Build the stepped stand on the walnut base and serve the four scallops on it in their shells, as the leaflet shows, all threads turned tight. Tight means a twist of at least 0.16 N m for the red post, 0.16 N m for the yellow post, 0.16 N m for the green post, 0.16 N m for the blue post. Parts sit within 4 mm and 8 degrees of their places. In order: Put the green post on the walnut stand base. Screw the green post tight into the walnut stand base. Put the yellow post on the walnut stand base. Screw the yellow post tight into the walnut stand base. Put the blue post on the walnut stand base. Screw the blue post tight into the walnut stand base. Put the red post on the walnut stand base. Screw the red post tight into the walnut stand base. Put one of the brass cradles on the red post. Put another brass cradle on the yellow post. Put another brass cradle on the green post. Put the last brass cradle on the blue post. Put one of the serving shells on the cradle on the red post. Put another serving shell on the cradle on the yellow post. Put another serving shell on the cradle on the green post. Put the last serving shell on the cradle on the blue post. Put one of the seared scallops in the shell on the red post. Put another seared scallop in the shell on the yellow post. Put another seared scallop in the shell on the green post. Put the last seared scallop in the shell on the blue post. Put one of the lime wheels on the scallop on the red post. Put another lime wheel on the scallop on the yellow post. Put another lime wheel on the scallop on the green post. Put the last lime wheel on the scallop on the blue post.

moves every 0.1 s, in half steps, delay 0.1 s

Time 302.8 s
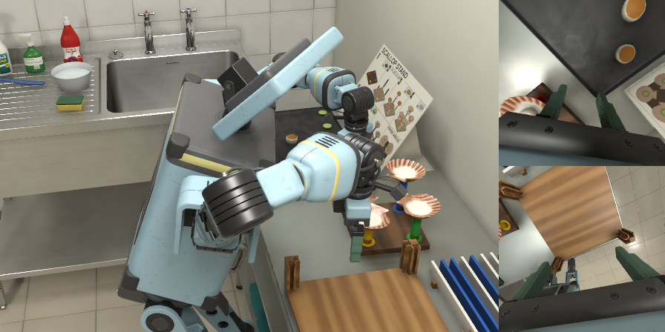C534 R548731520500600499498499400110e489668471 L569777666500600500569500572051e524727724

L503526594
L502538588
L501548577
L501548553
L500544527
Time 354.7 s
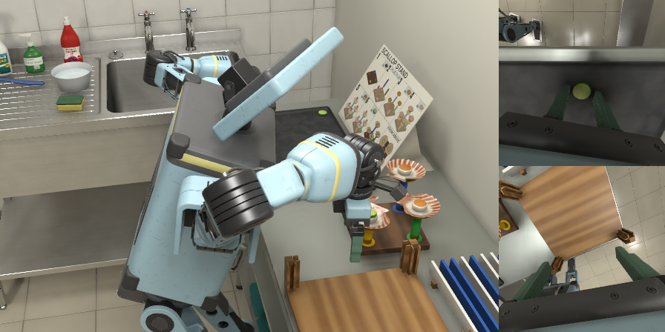C534 R548731520500600499498499400110e489668471 L495796739500600500504500600040e425721717

L500512500
L501510498
hold
L500500500
L500500500500500500497
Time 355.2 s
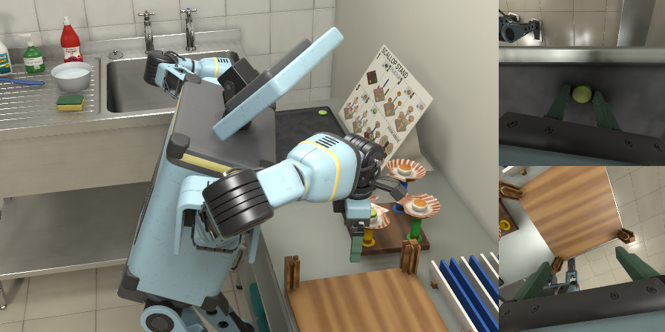C534 R548731520500600499498499400110e489668471 L495799739500600500504500600040e425721718

hold
hold
L500500500500500500497
hold
L499500502500500500497
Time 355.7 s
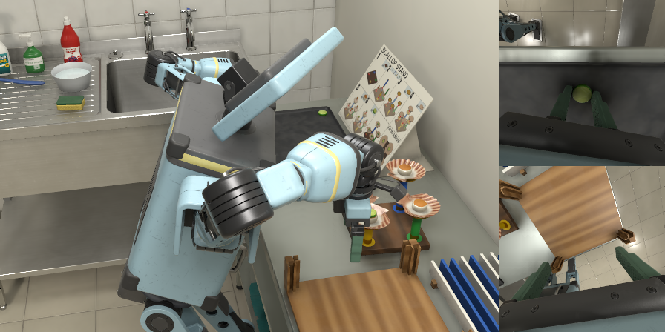C534 R548731520500600499498499400110e489668471 L495799739500600500504500600034e425721718

hold
L500500500502500501497
hold
hold
hold
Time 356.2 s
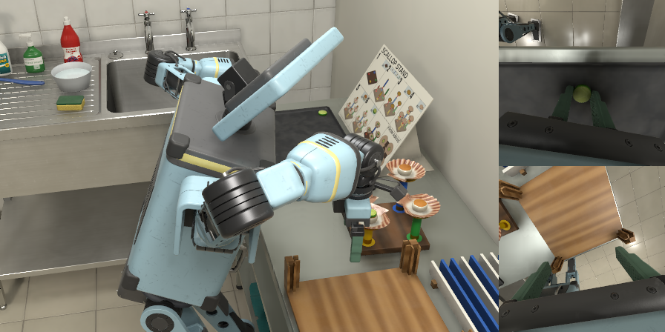C534 R548731520500600499498499400110e489668471 L495799739499600500504500600030e425721718

hold
L501480498
L505458496498500499500e492498494
L525444486e500498503
L546436474
L564436463
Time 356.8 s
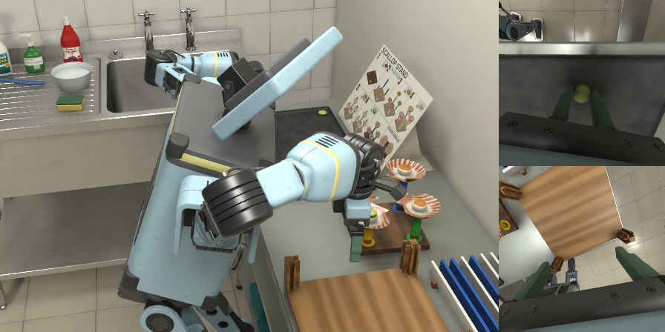C534 R548731520500600499498499400110e489667471 L499789737500600500504500600030e425721718

L573440457
L577444452e564502542
L578448451e570508543
L578450448e578506542
L576452444e588508539
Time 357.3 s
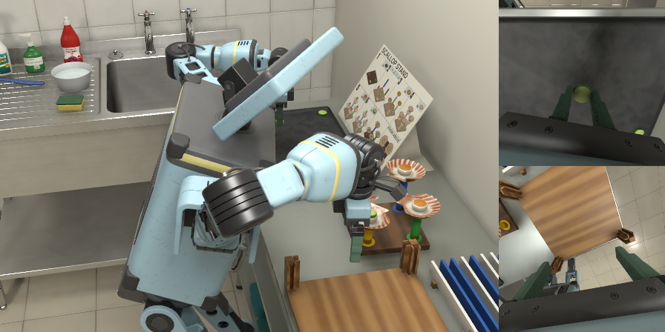C534 R548731520501600499498499400110e489668471 L519773724500600500504500600030e440719728

L576458437
L574460435
L572464431
L570468427
L568474423
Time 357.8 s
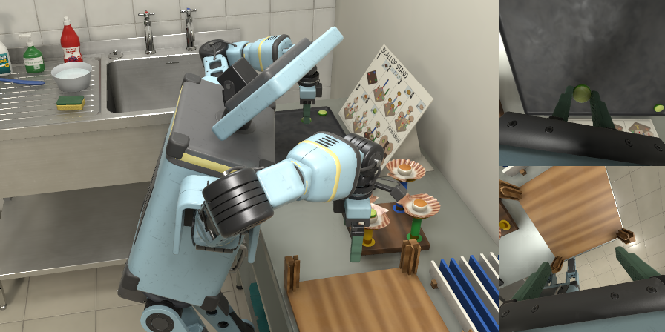C534 R548731520500600499498499400110e489667471 L539762707500600501503499600030e467722737

L567476422
L565480418
L563482417
L560488415
L559490412500500500500e611504460
